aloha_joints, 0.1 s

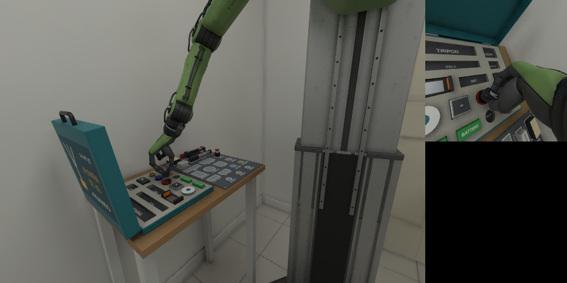R joints -55 53 84 -31 103, 80 -563 876, -16 5 -99, 47 -87 -12, 21, tips 15 28 124, 24 64 125, 7 65 125, -11 43 56. Torso joints 931. Base. Camera 580 -84 1159, -85 -46 -27, -46 89 -6
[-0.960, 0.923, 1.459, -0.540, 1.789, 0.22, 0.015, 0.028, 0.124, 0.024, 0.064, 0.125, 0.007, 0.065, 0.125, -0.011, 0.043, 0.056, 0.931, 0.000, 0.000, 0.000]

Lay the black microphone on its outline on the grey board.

[-0.961, 0.904, 1.479, -0.658, 1.913, 0.06, 0.017, 0.048, 0.118, 0.022, 0.054, 0.122, 0.006, 0.056, 0.122, -0.010, 0.042, 0.056, 0.931, 0.000, 0.000, 0.000]
